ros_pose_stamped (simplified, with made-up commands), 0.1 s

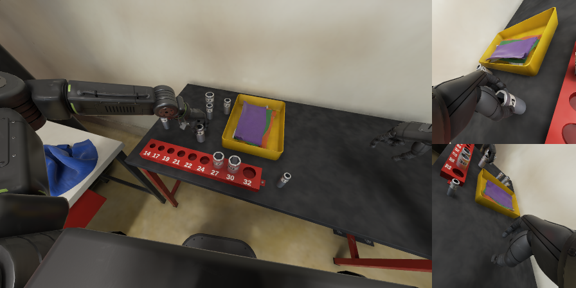R 419 -420 177, 10 -10 -99, 70 71 0, 25, tips 12 13 105, 13 66 105, 5 37 62, -8 34 56, -18 33 50. L 517 131 76, 0 0 -100, -77 64 0, 26, tips 13 -22 104, 20 -60 105, 5 -62 105, -8 -35 48, -18 -34 43. Base. Head 8 52. Camera 128 10 503, 61 9 -79, 14 -99 0
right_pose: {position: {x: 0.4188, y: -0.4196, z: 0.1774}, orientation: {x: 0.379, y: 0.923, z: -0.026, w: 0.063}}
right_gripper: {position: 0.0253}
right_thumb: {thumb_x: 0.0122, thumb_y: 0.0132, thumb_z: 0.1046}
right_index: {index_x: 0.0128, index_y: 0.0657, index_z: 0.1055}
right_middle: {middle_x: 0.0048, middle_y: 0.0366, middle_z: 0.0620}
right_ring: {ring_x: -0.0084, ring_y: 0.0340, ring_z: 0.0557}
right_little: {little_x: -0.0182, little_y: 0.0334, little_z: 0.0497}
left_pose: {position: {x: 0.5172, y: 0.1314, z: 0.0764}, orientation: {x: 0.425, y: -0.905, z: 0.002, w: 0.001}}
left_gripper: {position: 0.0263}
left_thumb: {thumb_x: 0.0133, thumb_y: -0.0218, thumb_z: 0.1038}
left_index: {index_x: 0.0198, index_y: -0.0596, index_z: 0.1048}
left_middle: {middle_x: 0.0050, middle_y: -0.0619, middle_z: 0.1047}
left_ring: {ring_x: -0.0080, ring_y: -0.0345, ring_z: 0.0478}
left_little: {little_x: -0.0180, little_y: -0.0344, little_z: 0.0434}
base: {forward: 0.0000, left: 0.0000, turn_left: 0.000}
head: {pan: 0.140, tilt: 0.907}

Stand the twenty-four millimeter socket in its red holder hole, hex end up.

right_pose: {position: {x: 0.4185, y: -0.4198, z: 0.1774}, orientation: {x: 0.379, y: 0.923, z: -0.026, w: 0.063}}
right_gripper: {position: 0.0251}
right_thumb: {thumb_x: 0.0123, thumb_y: 0.0137, thumb_z: 0.1046}
right_index: {index_x: 0.0128, index_y: 0.0654, index_z: 0.1055}
right_middle: {middle_x: 0.0048, middle_y: 0.0367, middle_z: 0.0620}
right_ring: {ring_x: -0.0084, ring_y: 0.0339, ring_z: 0.0551}
right_little: {little_x: -0.0180, little_y: 0.0334, little_z: 0.0498}
left_pose: {position: {x: 0.5172, y: 0.1306, z: 0.1118}, orientation: {x: 0.425, y: -0.905, z: 0.002, w: 0.001}}
left_gripper: {position: 0.0105}
left_thumb: {thumb_x: 0.0163, thumb_y: -0.0548, thumb_z: 0.0898}
left_index: {index_x: 0.0179, index_y: -0.0426, index_z: 0.0998}
left_middle: {middle_x: 0.0050, middle_y: -0.0439, middle_z: 0.0987}
left_ring: {ring_x: -0.0081, ring_y: -0.0344, ring_z: 0.0478}
left_little: {little_x: -0.0180, little_y: -0.0351, little_z: 0.0426}
head: {pan: 0.141, tilt: 0.907}
